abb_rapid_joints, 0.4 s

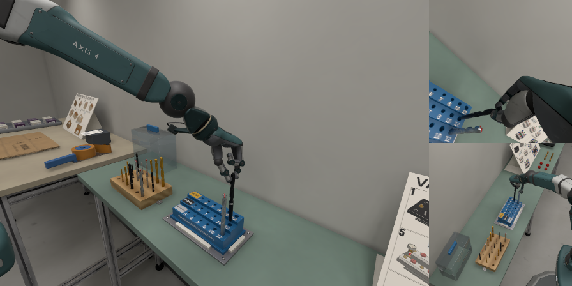R joints 48 19 101 16 -22, 464 -453 207, -7 -26 -96, 86 -51 7, 0, tips 16 36 124, 16 58 125, 7 45 64. Torso joints 618. Base. Camera 15 -613 460, 85 40 -33, 44 -90 2
MoveAbsJ [48.3,19.4,100.8,16.4,-22.4], vmax, fine, tool0;
g_MoveTo 0.4;
Set_thumb [15.7,36.2,123.9];
Set_index [15.8,58.1,125.0];
Set_middle [6.8,45.1,63.6];
Set_torso [617.8];
Set_base [0.0,0.0,0.0];

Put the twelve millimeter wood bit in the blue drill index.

MoveAbsJ [48.2,19.4,101.2,15.9,-22.3], vmax, fine, tool0;
g_MoveTo 0.0;
Set_thumb [16.2,43.9,121.9];
Set_index [17.6,50.7,122.9];
Set_middle [6.8,45.1,63.4];
Set_base [0.2,0.0,0.0];
